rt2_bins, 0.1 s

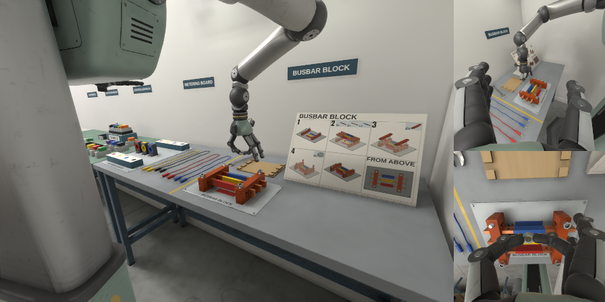R 495 -204 123, 1 0 -100, -33 -95 0, 12, tips 0 -17 128, 23 79 145, 0 12 130, -23 77 145. L 388 192 448, 14 -98 -15, -98 -12 -14, 126, tips 0 76 145, 23 -74 147, 0 -74 147, -23 -74 147. Base. Camera -295 -374 387, 92 27 -29, 26 -96 -7

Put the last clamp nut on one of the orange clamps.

0 134 146 123 128 127 152 255 128 128 128 128 128 128 128 128 128 128 128 128 128 128 128 128 128 128 0 128 128 128 128 128 128 128 128 128 128 128 128 128 128 128
